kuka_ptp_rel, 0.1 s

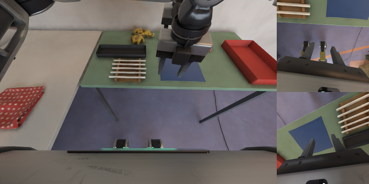R joints 103 29 -94 81 101 -94 -117, 507 -140 987, 0 0 -100, 20 98 0, 54. L joints 107 -3 -89 95 101 -88 86, 336 -105 987, 9 -2 -100, -20 -98 0, 53. Torso joints 356. Base. Head 0 57. Camera 110 0 1215, 54 0 -84, 0 -100 0

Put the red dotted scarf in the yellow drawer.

SET_base({forward 2.2, left 0.0, turn_left 1.03})
